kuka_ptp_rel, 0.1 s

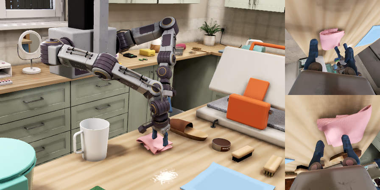R joints 90 -6 45 42 40 -47 -103, 478 -24 56, -12 31 -94, -98 13 17, 46. L joints 119 32 39 117 24 4 -119, 399 115 125, 29 -36 -89, 90 -21 38, 72. Torso joints 686. Base. Camera 1154 -1129 671, -55 78 -31, 80 59 6

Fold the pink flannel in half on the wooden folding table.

R: PTP_REL {A1 -2.41, A2 -1.29, A3 -2.64, A4 -3.78, A5 -2.47, A6 -1.88, A7 1.35}
